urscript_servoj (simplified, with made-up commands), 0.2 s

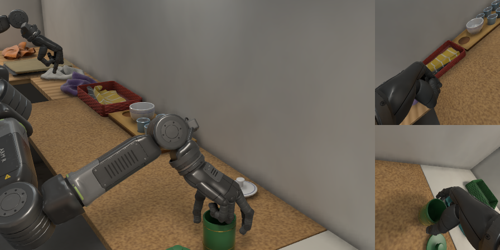R joints 141 123 -106 105 -130 85 -137, 270 -697 69, 5 2 -100, 43 -90 0, 83, tips 15 -2 124, 24 96 126, 6 96 125, -10 40 66, -21 39 60. L joints 105 72 -79 95 100 -68 -2, 539 353 153, -4 -9 -99, -90 44 0, 0, tips 21 -44 81, 17 -48 125, 6 -43 74, -10 -40 66, -22 -39 60. Torso joints 168. Base. Camera -392 -1237 602, 68 65 -35, 69 -72 0
right: servoj([2.4623, 2.1486, -1.8418, 1.8395, -2.2731, 1.4822, -2.3858])
right: rq_move(34)
right: set_thumb([0.015, -0.002, 0.124])
right: set_index([0.024, 0.096, 0.126])
right: set_middle([0.006, 0.096, 0.125])
right: set_ring([-0.010, 0.040, 0.066])
right: set_little([-0.021, 0.039, 0.060])
left: servoj([1.8312, 1.2544, -1.3860, 1.6504, 1.7402, -1.1804, -0.0291])
left: rq_move(255)
left: set_thumb([0.021, -0.044, 0.081])
left: set_index([0.017, -0.048, 0.125])
left: set_middle([0.006, -0.043, 0.074])
left: set_ring([-0.010, -0.040, 0.066])
left: set_little([-0.022, -0.039, 0.060])
set_torso([0.168])
set_base([0.000, 0.000, 0.0000])

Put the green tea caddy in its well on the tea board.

right: rq_move(59)
right: set_thumb([0.015, 0.003, 0.124])
right: set_index([0.024, 0.092, 0.126])
right: set_middle([0.006, 0.091, 0.125])
left: set_index([0.017, -0.048, 0.124])
left: set_little([-0.022, -0.039, 0.059])
set_base([0.000, 0.000, -0.0003])
